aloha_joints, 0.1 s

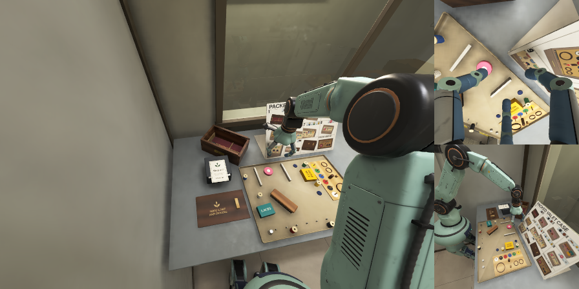R joints 3 26 94 -1 49 57, 521 -37 117, 4 -3 -100, 50 -86 4, 73, tips 0 -45 147, 38 22 146, -38 22 146. Torso joints 268. Base. Camera 51 217 665, 66 6 -75, 9 -100 0
[0.059, 0.455, 1.635, -0.019, 0.861, 0.999, 0.52, 0.000, -0.045, 0.147, 0.038, 0.022, 0.146, -0.038, 0.022, 0.146, 0.268, 0.000, 0.000, 0.000]

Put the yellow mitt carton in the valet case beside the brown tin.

[0.161, 0.438, 1.677, 0.016, 0.825, 0.789, 0.52, 0.000, -0.046, 0.147, 0.039, 0.023, 0.146, -0.039, 0.022, 0.146, 0.268, 0.000, 0.000, 0.000]
